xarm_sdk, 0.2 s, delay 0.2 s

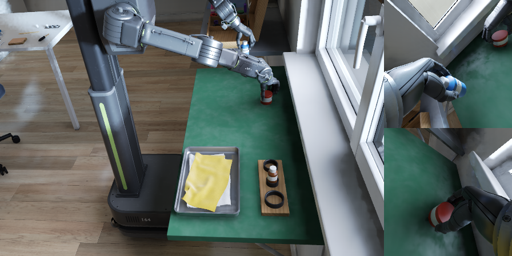R 595 39 39, 0 0 -100, 51 86 0, 49, tips 13 3 105, 18 64 106, 3 66 105, -10 58 102, -23 56 92. L 506 270 163, 0 0 -100, -100 10 0, 33, tips 13 -14 105, 18 -60 106, 3 -61 105, -10 -54 102, -23 -56 92. Base. Camera 457 -1319 901, -12 79 -61, 99 9 -9
right.set_servo_cartesian([595.4, 39.5, 38.7, 179.9, 0.0, 149.2])
right.set_gripper_position(512)
right.move_thumb(12.5, 3.4, 105.0)
right.move_index(17.5, 63.6, 105.7)
right.move_middle(3.5, 65.5, 105.3)
right.move_ring(-10.4, 58.1, 102.4)
right.move_little(-23.3, 56.3, 92.0)
left.set_servo_cartesian([505.6, 270.2, 162.6, -180.0, -0.2, -95.5])
left.set_gripper_position(351)
left.move_thumb(12.9, -14.4, 104.7)
left.move_index(17.8, -60.0, 105.5)
left.move_middle(3.4, -60.7, 105.3)
left.move_ring(-10.2, -53.6, 102.2)
left.move_little(-23.5, -55.7, 92.0)
base.move(0.0, 0.0, 0.0)

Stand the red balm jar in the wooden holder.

right.set_servo_cartesian([595.4, 39.2, 38.6, 179.9, 0.0, 149.2])
right.set_gripper_position(309)
right.move_thumb(13.6, 21.9, 103.5)
right.move_index(17.6, 54.6, 103.5)
right.move_middle(3.5, 59.2, 104.4)
right.move_ring(-10.4, 58.8, 102.4)
right.move_little(-23.3, 60.2, 91.9)
left.set_servo_cartesian([505.6, 270.1, 162.8, -180.0, -0.1, -95.5])
left.set_gripper_position(199)
left.move_thumb(14.1, -33.3, 100.8)
left.move_index(16.9, -48.8, 103.2)
left.move_middle(3.2, -53.5, 103.3)
left.move_ring(-10.3, -53.5, 102.2)
left.move_little(-23.4, -55.6, 91.9)
base.move(-0.1, -0.1, 0.0)
